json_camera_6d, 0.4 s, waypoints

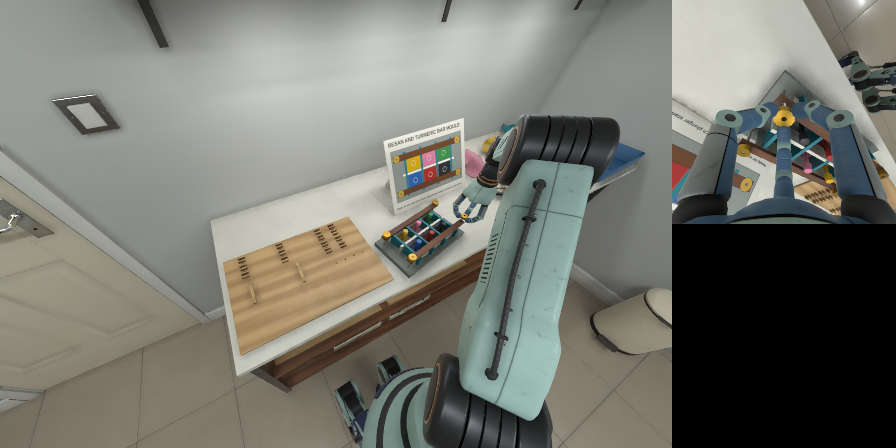R 463 -31 801, 0 66 75, -70 54 -46, 19, tips 0 -16 147, 15 10 146, -16 9 147. Base. Head -26 49. Camera 1485, 0 -66 -75
{"arm": {"position": [0.463, -0.031, 0.801], "rotation": [0.709, 0.531, -0.464, -0.705, 0.536, -0.464], "gripper": 0.019, "thumb": [0.000, -0.016, 0.147], "index": [0.015, 0.010, 0.146], "middle": [-0.016, 0.009, 0.147]}, "base": [0.000, 0.000, 0.000], "head": [-0.449, 0.849]}

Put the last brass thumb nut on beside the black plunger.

{"arm": {"position": [0.463, -0.027, 0.805], "rotation": [0.709, 0.531, -0.464, -0.705, 0.536, -0.464], "gripper": 0.004, "thumb": [0.000, -0.007, 0.143], "index": [0.007, 0.005, 0.142], "middle": [-0.007, 0.002, 0.142]}, "base": [0.000, 0.000, 0.000], "head": [-0.451, 0.850]}
